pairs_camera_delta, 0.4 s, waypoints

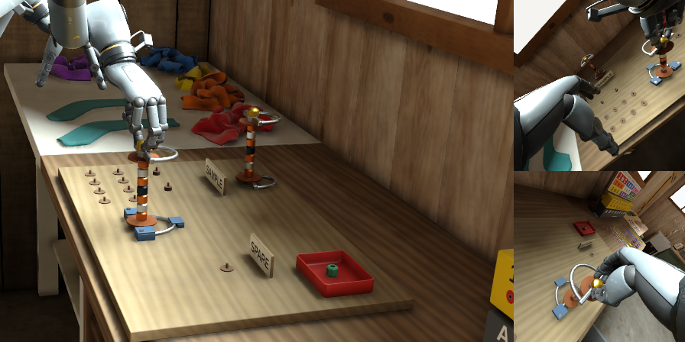R -201 -56 1519, -8 95 32, 67 28 -68, 18, tips 16 32 123, 25 66 124, 6 67 124, -14 42 56. L -365 -177 1688, -7 95 31, -97 0 -24, 96, tips 17 13 122, 29 -106 123, 6 -107 125, -18 -107 121. Base. Camera 630, 7 -95 -32

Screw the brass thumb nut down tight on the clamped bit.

R: position x=+0 y=+0 z=-1 rotation rx=-1.5 ry=+15.9 rz=+5.1 grip=-15 thumb thumb_x=+2 thumb_y=+9 thumb_z=-2 index index_x=-1 index_y=-6 index_z=-2 middle middle_x=+0 middle_y=-4 middle_z=-2 ring ring_x=+0 ring_y=-1 ring_z=+1 | L: position x=+0 y=+0 z=-1 | base forward=+0 left=+0 turn_left=+0.0
